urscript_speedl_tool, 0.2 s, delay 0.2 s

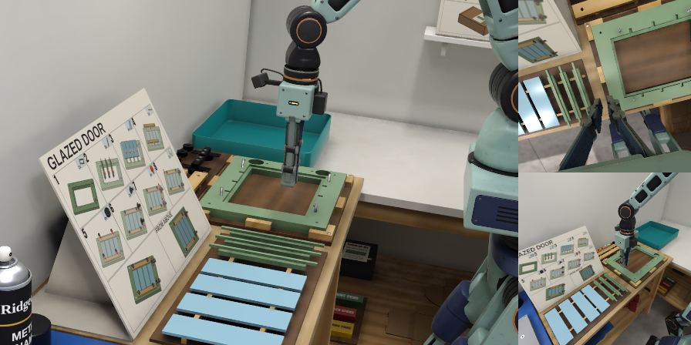R 110 563 1493, 0 100 0, 23 0 97, 13. Base. Camera 1534, 3 35 93, 100 -9 0

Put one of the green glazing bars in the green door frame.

speedl(in_tool([0.009, -0.107, 0.079, 0.00, 0.00, 0.00]), a=5)
rq_move(231)
set_base([0.000, 0.000, 0.00])
